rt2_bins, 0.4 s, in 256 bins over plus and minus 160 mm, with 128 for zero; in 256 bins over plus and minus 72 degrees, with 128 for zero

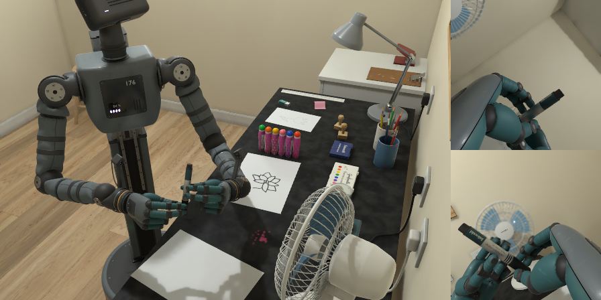R 505 57 217, 27 94 -21, 90 -18 39, 10, tips 16 32 125, 23 57 126, 8 57 125, -10 43 56, -22 42 51. L 491 84 255, -3 -95 30, -93 -8 -35, 17, tips 17 -31 125, 25 -63 125, 6 -63 126, -10 -43 56, -22 -42 51. Camera 1246 -88 880, -78 28 -55, 35 94 -2

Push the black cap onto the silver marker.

0 128 128 128 128 128 128 255 128 128 128 128 128 128 128 128 128 128 128 128 128 128 128 128 128 128 128 128 128 140 127 135 128 127 121 128 128 121 128 128 130 133 128 129 132
